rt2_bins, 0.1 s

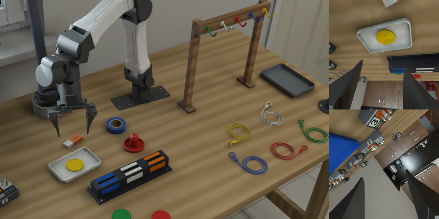R 270 -323 128, 91 12 -39, 7 89 44, 75. L 252 -15 111, 46 -13 -88, 29 96 1, 75. Camera 1293 -391 1052, -67 43 -61, 49 87 7

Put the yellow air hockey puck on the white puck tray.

1 128 128 128 128 128 128 0 128 128 128 128 128 128 2
